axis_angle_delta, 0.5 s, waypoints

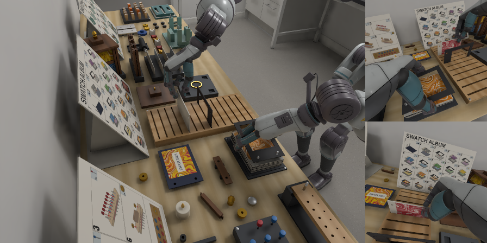R 925 -82 108, 12 28 -95, 93 -37 1, 0, tips 21 45 154, 24 71 155, 9 54 93. L 786 196 69, -9 -37 -92, -98 18 2, 104, tips 21 0 153, 30 -120 154, 6 -128 154. Base. Camera 1245 590 650, -33 -66 -67, -89 45 -1

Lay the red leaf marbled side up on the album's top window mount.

right position: 0.0 0.0 0.0; gripper: 0.1; thumb: 0.0 0.6 0.0; index: 0.0 -0.5 0.0; middle: 0.0 0.0 0.0
left position: 0.1 0.0 -0.8; rotation: 0.99 -0.10 0.00 4.2; gripper: 8.8; thumb: 0.1 -0.3 0.1; index: 0.0 0.3 0.1; middle: 0.0 0.1 -0.1
base: 0.0 0.0 0.0
